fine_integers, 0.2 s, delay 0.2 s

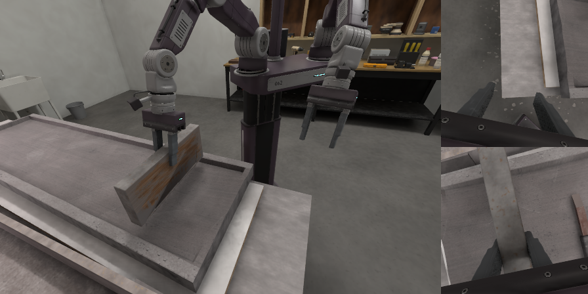R 332 -615 195, 16 -18 -97, -72 -70 0, 38. L 472 -196 223, 22 -36 -91, -86 -51 0, 70. Camera 832 -608 540, -79 26 -56, 35 93 -7
33164,-61470,19480,27855,-11794,3371,3788,47209,-19585,22319,24953,-14302,5545,6985

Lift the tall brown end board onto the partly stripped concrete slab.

33121,-61458,16861,27844,-11789,3393,98,47178,-19506,22335,24944,-14300,5552,6986
